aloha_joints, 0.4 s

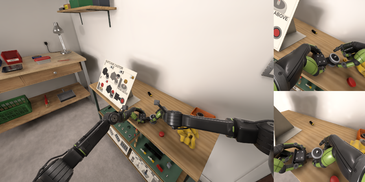R joints 75 43 -97 103 -154 56 -51, 582 -130 55, 31 49 -81, 84 -54 -1, 43, tips 15 7 124, 15 87 126, 6 43 74, -10 40 65, -22 39 57. L joints 41 13 -43 70 67 -37 31, 593 -55 31, -9 -82 -57, -99 12 -1, 45, tips 17 -17 124, 26 -77 125, 6 -77 125, -10 -43 56, -22 -41 51. Torso joints 388. Base. Camera 110 -3 575, 83 -2 -56, -3 -100 0
[0.715, 0.228, -0.753, 1.220, 1.162, -0.646, 0.547, 0.47, 0.017, -0.017, 0.124, 0.026, -0.077, 0.125, 0.006, -0.077, 0.125, -0.010, -0.043, 0.056, -0.022, -0.041, 0.051, 1.315, 0.749, -1.688, 1.793, -2.692, 0.984, -0.897, 0.45, 0.015, 0.007, 0.124, 0.015, 0.087, 0.126, 0.006, 0.043, 0.074, -0.010, 0.040, 0.065, -0.022, 0.039, 0.057, 0.388, 0.000, 0.000, 0.000]

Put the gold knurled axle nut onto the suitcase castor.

[0.708, 0.224, -0.758, 1.207, 1.158, -0.643, 0.540, 0.31, 0.019, -0.070, 0.100, 0.022, -0.048, 0.117, 0.005, -0.048, 0.113, -0.010, -0.043, 0.056, -0.021, -0.041, 0.051, 1.393, 0.793, -1.658, 1.862, -2.587, 1.033, -0.958, 0.45, 0.015, 0.007, 0.124, 0.014, 0.087, 0.126, 0.006, 0.044, 0.074, -0.010, 0.040, 0.066, -0.021, 0.039, 0.059, 0.387, 0.000, 0.000, 0.000]
